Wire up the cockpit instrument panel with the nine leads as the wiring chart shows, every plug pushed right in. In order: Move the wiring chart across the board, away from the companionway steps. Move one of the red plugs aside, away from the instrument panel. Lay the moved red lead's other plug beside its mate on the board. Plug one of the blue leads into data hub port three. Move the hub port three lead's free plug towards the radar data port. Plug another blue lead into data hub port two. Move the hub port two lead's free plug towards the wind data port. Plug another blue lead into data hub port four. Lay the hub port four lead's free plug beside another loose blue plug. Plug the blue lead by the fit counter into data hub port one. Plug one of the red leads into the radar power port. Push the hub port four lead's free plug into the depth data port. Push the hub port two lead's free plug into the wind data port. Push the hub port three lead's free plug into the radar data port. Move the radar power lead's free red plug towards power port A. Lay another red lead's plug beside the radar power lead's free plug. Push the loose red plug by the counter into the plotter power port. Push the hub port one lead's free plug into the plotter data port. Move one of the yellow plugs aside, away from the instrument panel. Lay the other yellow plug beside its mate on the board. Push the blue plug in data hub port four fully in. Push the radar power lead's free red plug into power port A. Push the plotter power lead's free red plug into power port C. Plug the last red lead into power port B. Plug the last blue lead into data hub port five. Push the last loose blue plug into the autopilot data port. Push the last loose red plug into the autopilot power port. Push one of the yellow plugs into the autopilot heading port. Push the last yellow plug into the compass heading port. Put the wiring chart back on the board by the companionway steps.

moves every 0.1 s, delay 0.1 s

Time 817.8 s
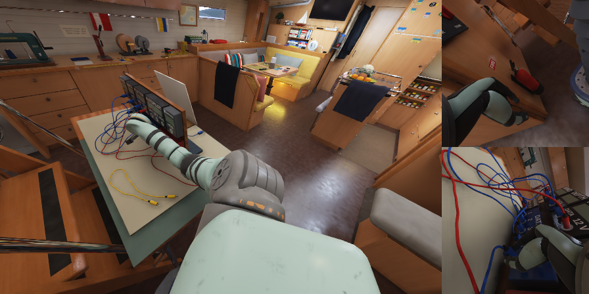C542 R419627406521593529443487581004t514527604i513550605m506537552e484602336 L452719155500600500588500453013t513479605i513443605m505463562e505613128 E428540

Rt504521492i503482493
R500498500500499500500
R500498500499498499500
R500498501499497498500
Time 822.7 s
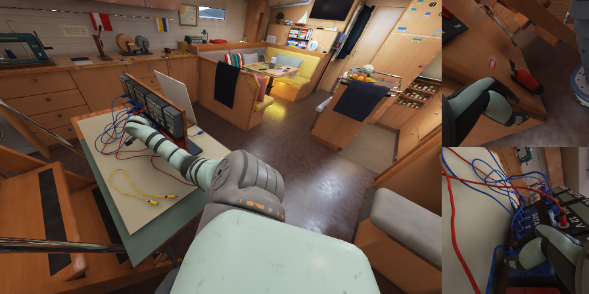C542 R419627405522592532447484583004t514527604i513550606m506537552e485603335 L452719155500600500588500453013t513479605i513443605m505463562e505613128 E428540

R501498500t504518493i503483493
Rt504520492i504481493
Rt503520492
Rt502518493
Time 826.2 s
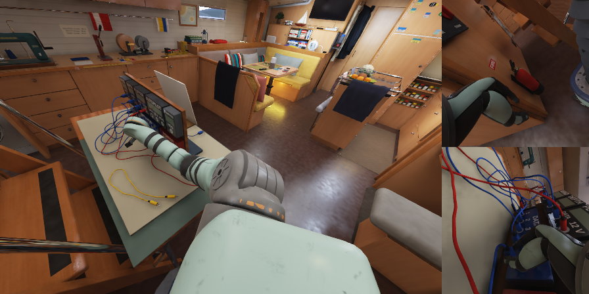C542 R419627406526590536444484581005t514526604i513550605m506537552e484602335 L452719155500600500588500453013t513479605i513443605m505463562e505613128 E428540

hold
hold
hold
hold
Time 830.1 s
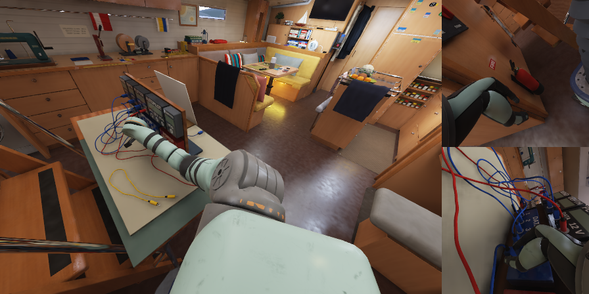C542 R418627405526590536443484581004t513527604i513550606m506538553e484603335 L452719155500600500588500453013t513479605i513443605m505463562e505613128 E428540

R500498500499497498500
R500498500498496497500
R500498500497496497500
R501498500497496497500
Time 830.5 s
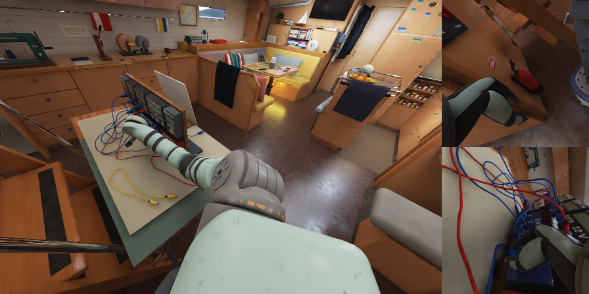C542 R418627405528589535439489578004t513527604i513550606m506538553e484602336 L452719155500600500588500453013t513479605i513443605m505463562e505613128 E428540

R501498500498497498500
R501498500499498498500
hold
hold
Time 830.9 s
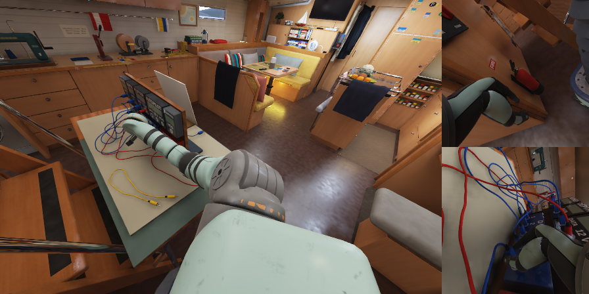C542 R418627406530589534435493576004t514527604i513550606m506538553e483600337 L452719155500600500588500453013t513479605i513443605m505463562e505613128 E428540

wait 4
R501498501
R502499502t502519493
R503499503
R504498504
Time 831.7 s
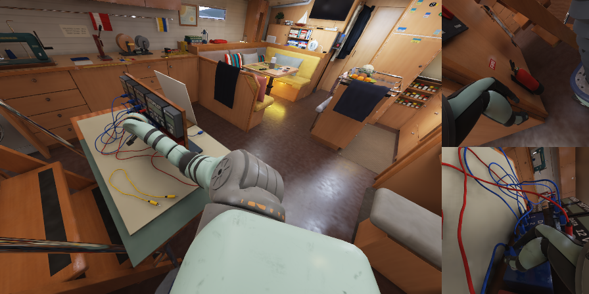C542 R419627406530589534435493576004t514527604i513550606m506538553e483600337 L452719155500600500588500453013t513478605i513443605m505463562e505613128 E428540

R504498503
R504498502
R503498502500500500500t502522491i504478491
Rt503526488i505475488
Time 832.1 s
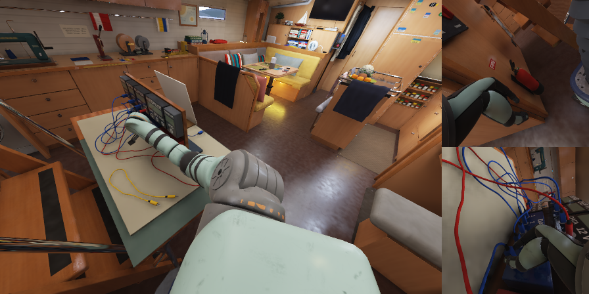C542 R420627407530589534435493576004t514528604i513550606m506538553e484600338 L452719155500600500588500453013t513479605i513443605m505463562e505613128 E428540

Rt503529486i506472486
Rt504532483i507469483
Rt504535480i507466479
Rt505536479i508465478
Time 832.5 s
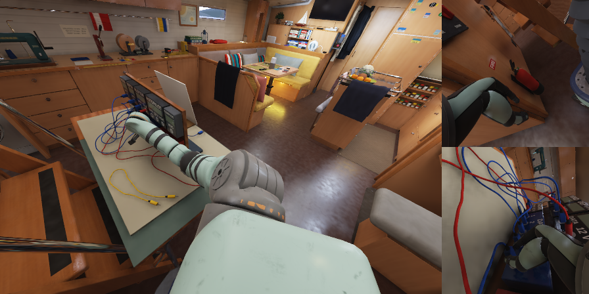C542 R420627407529590533435493576003t514528604i513550606m506538553e484600338 L452719155500600500588500453013t513479605i513443605m505463562e505613128 E428540

hold
hold
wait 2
R503499501
R504499500
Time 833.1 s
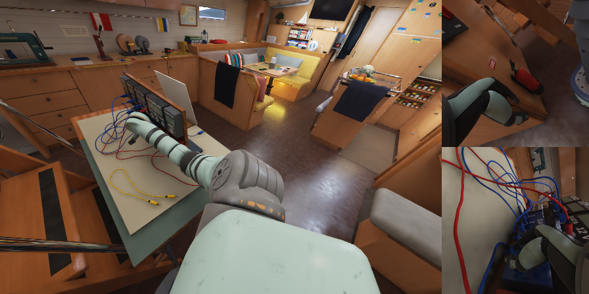C542 R420627407529590533435493576003t514529604i513550606m506538553e484600338 L452719155500600500588500453013t513479605i513443605m505463562e505613128 E428540

hold
R504500502
R506499503
R507499504
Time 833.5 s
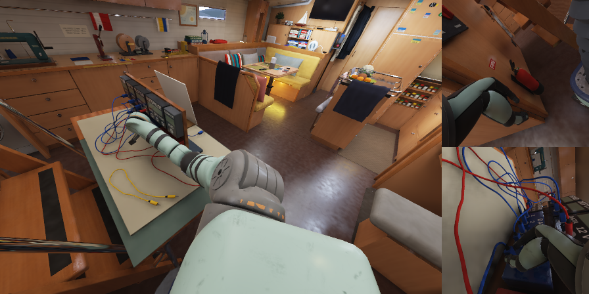C542 R420627407529590533435493576003t514529604i513550606m506538553e485600338 L452719155500600500588500453013t513479605i513443605m505463562e505613128 E428540

R507499504
R508499505
hold
hold
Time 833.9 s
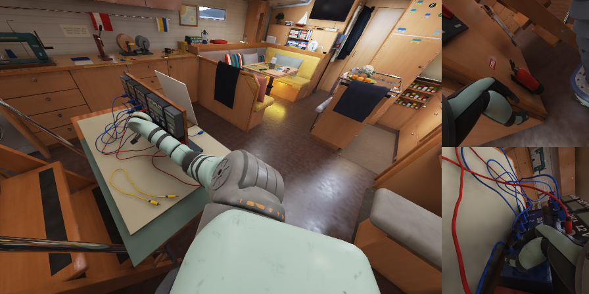C542 R422627409529590534435493575003t515529604i514550606m506538553e486600338 L452720156500600500588500453013t513479605i513443605m505463562e505613128 E428540

hold
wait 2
R508501505t502535479i507464477
R510501506
R511501506
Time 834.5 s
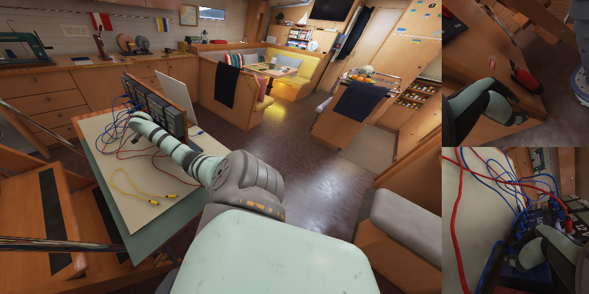C542 R422627409529590534435493575003t515529604i514550606m506538553e487600339 L453720156500600500589500453013t513479605i513443605m505463562e506613129 E428540

R510501506
hold
Rt504534481i507463476
hold
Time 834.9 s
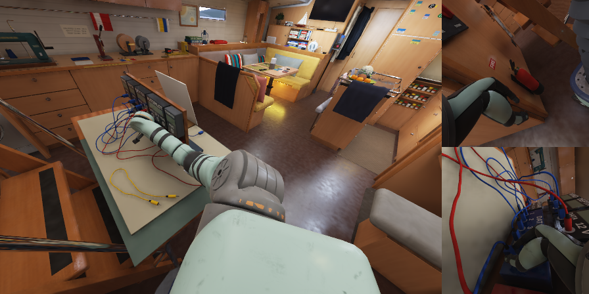C541 R423627410529590534435493575003t514529604i514550606m506538553e488601339 L453720156500600500589500453013t513479605i513443605m505463562e506613129 E428540

R508501505
R506501503
R504501501
hold
R505500502
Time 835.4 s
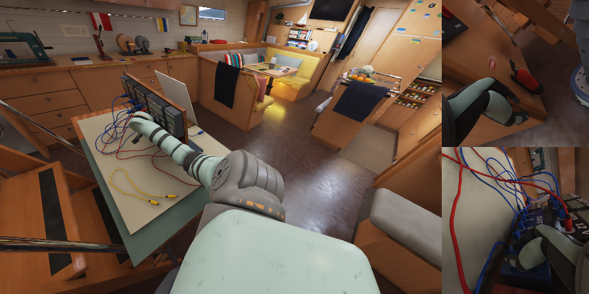C542 R422627409529590534435493575003t514529604i514550606m506538553e487601339 L452720156500600500589500453013t513479605i513443605m505463562e506613128 E428540

R505500502
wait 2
R503499501500500500500
R501498500t503527487i505470484
Rt501510497i501489496
Rt501500500i500501500
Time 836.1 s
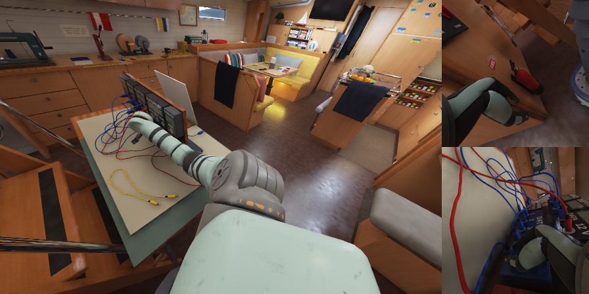C542 R422627409529590534434493575003t514528604i514550606m506538553e486601338 L452719155500600500588500453013t513479605i513443605m505463562e505613128 E428540

Rt500499500i500502500
Rt500499500i500502500
Rt500499500i500502500
Rt500495500i500505500m500500501
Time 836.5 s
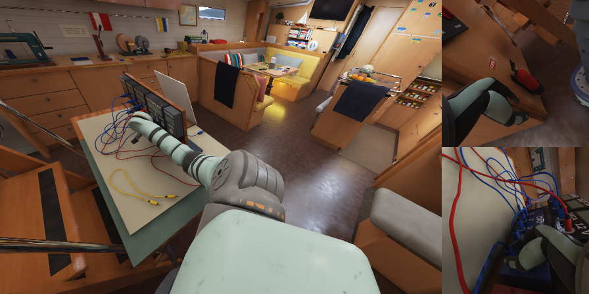C542 R422626409529590534435493575007t514526604i514553606m506538553e486600338 L452719155500600500588500453013t513479605i513443605m505463562e505613128 E428540

Rt499495500m500499504
Ri499502499m499500505
Rt499499500m499500505
R500497498m500500505
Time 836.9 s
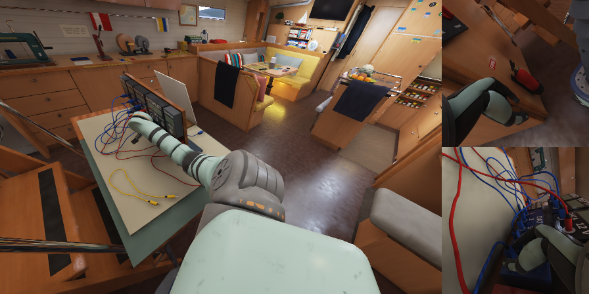C542 R422627409529590534435493575013t514522604i514557606m506537556e486600338 L452719155500600500588500453013t513479605i513443605m505463562e505613128 E428540

R499494497m500500502
R497489495m500500502
R491483489501499499500
R486477484502499497500
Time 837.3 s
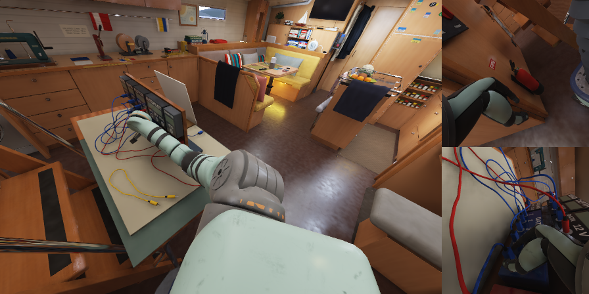C542 R421625408529590534435493575013t513522604i513557605m505538560e485600338 L452719155500600500588500453013t513479605i513443605m505463562e505613128 E428540

R480475478504498493500m500500501
R474474472506497490500e474489491
R471473470507497488500e471486489
R472474470506497488500m500499501
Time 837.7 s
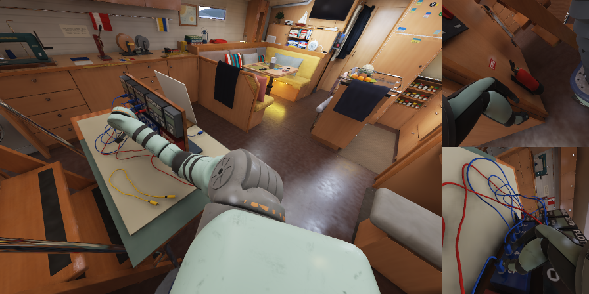C542 R414616400535586538432495573013t513522604i513557605m505537561e476597334 L452719155500600500588500453013t513479605i513443605m505463562e505613128 E428540

R479479476505498491500
R485485483504498494500
R493492491
R499496498500500499500
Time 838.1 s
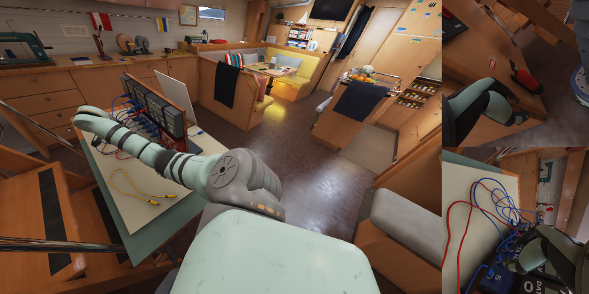C542 R402606389546575548429499570012t513522604i513557605m505536562e466592330 L452719155500600500588500453013t513479605i513443605m505463562e505613128 E428540

hold
hold
hold
hold
R507499495500501500500
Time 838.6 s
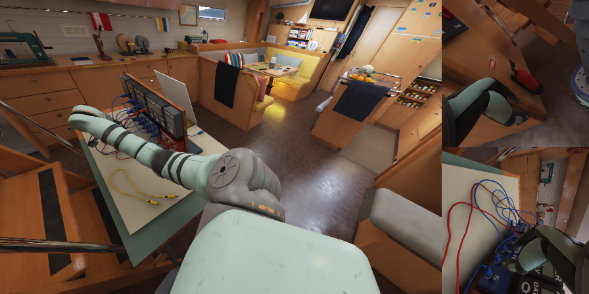C542 R402605388547574548429500570012t513522604i513557605m505536562e465591329 L452719155500600500588500453013t513479605i513443605m505463562e505613128 E428540

R514500489500503500500
R522502481500505500500
R530502473500507500500
R535502469500509500500
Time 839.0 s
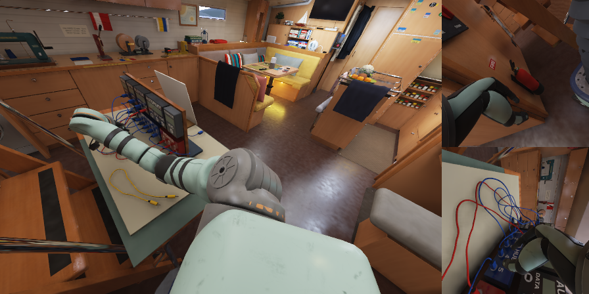C542 R407606383548575546431500573012t513522604i513557605m505536562e468597326 L452719155500600500588500453013t513479605i513443605m505463562e505612128 E428540

R537503468500510499500
R537503468500510499500e512525474
R537503468500510499500
R538503468500510498500
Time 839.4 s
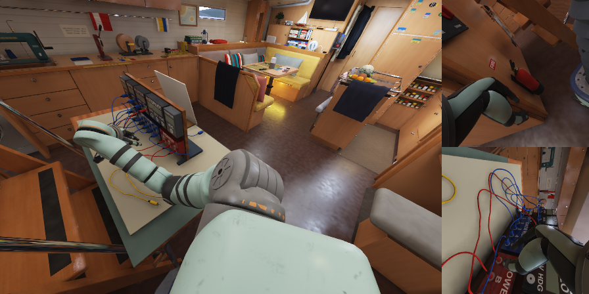C542 R423607370553575540441499581012t513522604i513557605m505536562e474610316 L452719155500600500588500453013t513479605i513443605m505463562e505613128 E428540

R538503468500510498500
R538503470500510499500
R539504474499510499500
R542508482499509499500e522514480
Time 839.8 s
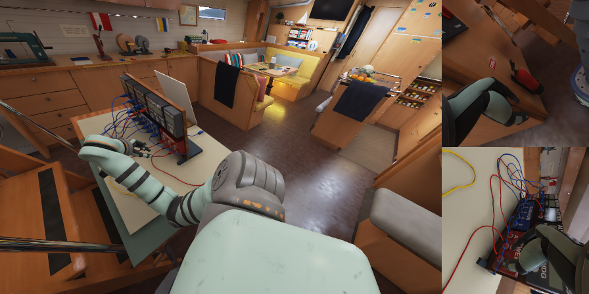C542 R437609357557575533451499587012t513522604i513557605m505536562e480619302 L452719155500600500588500453013t513479605i513443605m505463562e505612128 E428540

R544511492500508499500
R546513500500508499500
R546515505500507499500
R545514509500505499500
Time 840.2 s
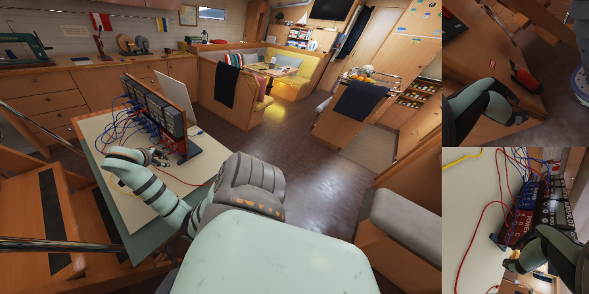C542 R458614351561575525463499593012t513522604i513557605m505536562e492625295 L452719156500600500588500453013t513479605i513443605m505463562e505613128 E428540

R544511514
R540507522500499499500e539505514
R536504529500495499500e541501521
R534502534499492500500e543498524
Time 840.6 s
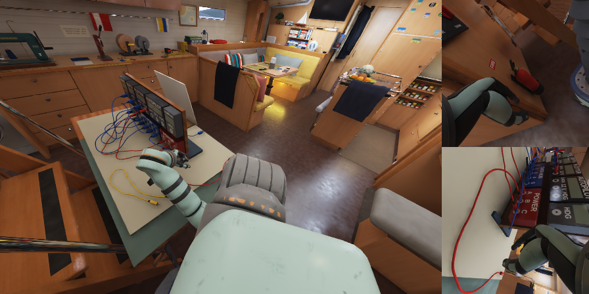C542 R477619357563574523466499594012t513522604i513557605m505536562e509629297 L452719156500600500588500453013t513479605i513443605m505463562e505613128 E428540

R533501536500490500500
R533500536500489500500
R532499537500489500500
R527500538500490501500e547481524
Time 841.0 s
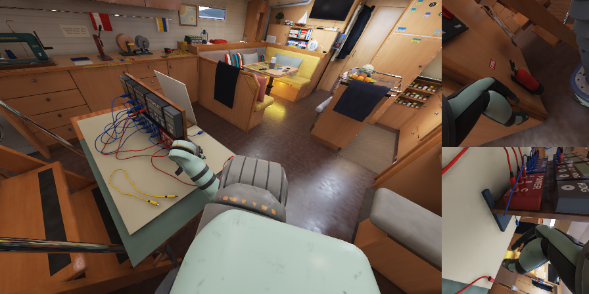C542 R491621373559574531453501588012t513522604i513557605m505536562e529626307 L452719155500600500588500453013t513479605i513443605m505463562e504613128 E428540

R520500539500491501500e541478525
R511500540500491500500
R502500542501492501500
R496500544501493501500
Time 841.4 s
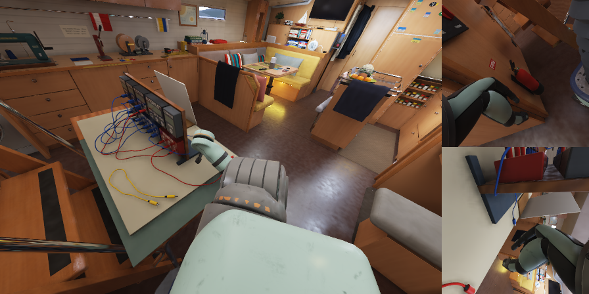C542 R500621388555574538442501582012t513522604i513557605m505536562e545618318 L451719155500600500588500453013t513479605i513443605m505463562e504613128 E428540

R493499544500493501500
R493499544500493501500
R493500543500492501500
R492500543500493501500
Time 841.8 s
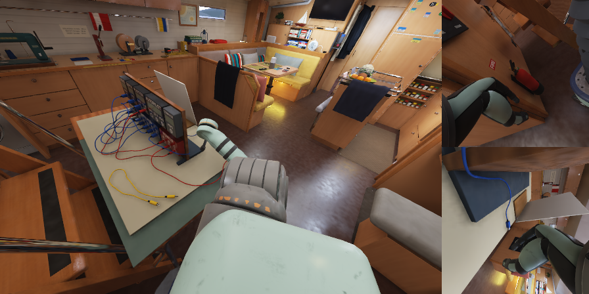C542 R498621407550575543434501575012t513522604i513557605m505536562e546609330 L452719155500600500588500453013t513479605i513443605m505463562e504613128 E428540

R489501542500494501500
R481503540
R473506538
R468510534501500500500
